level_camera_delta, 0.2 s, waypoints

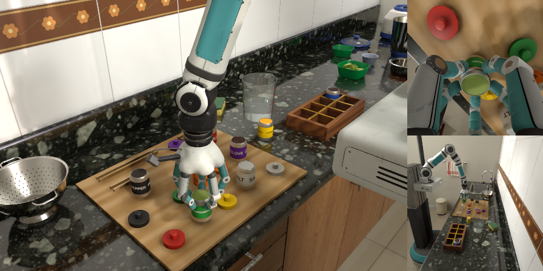R -23 537 649, 0 100 0, 64 0 77, 43, tips 0 -30 147, 28 -9 147, 18 24 147, -17 24 147, -28 -9 146. Base. Camera 1463, -2 50 86, 100 3 0

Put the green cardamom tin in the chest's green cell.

R511484503500500500484t500512495i485506493m490488493r510487492l515505493
